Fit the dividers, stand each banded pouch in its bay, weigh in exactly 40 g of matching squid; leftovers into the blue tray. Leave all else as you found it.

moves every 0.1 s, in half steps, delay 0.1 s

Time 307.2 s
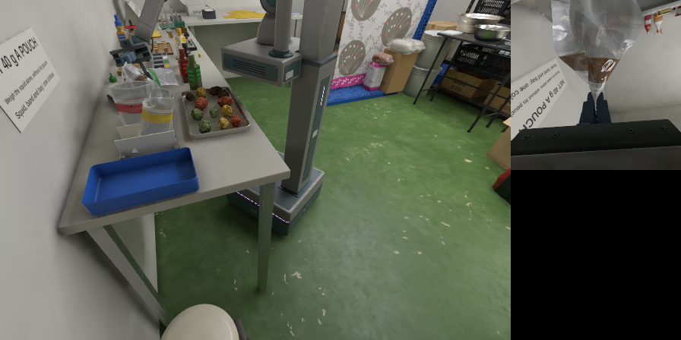C541 R410552424524490404595483526002e429500538

hold
hold
hold
hold
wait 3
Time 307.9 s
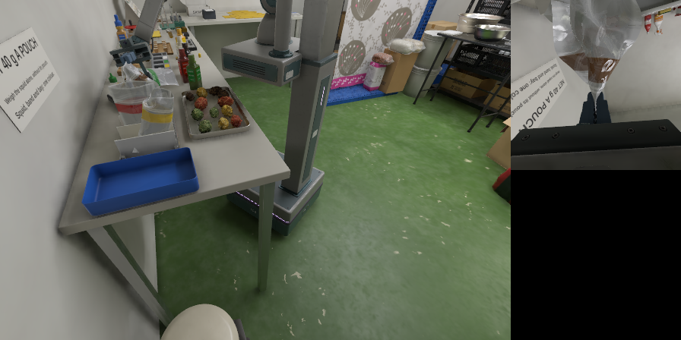C541 R410552424524490404595483526002e429500538

hold
hold
hold
hold
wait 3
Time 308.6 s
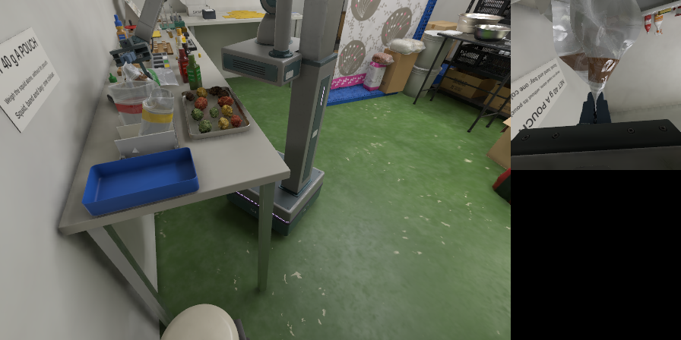C541 R410552424524490404595483526002e429500538

hold
hold
hold
hold
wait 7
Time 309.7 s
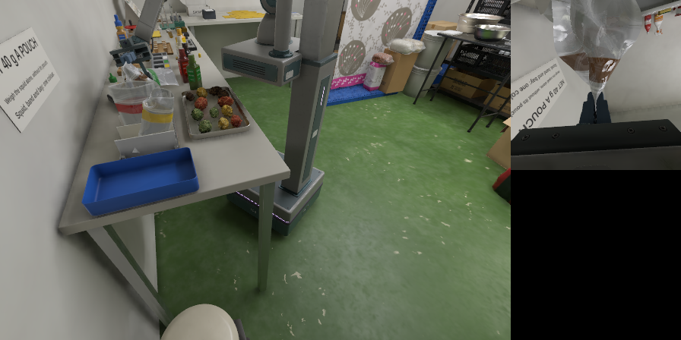C541 R410552424524490404595483526002e429500538

hold
hold
hold
hold
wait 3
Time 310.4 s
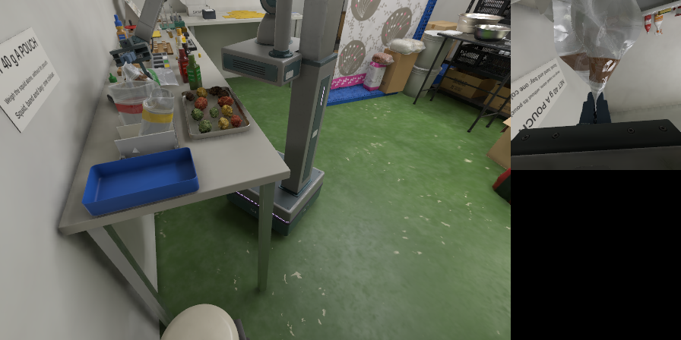C541 R410552424524490404595483526002e429500538

hold
hold
hold
hold
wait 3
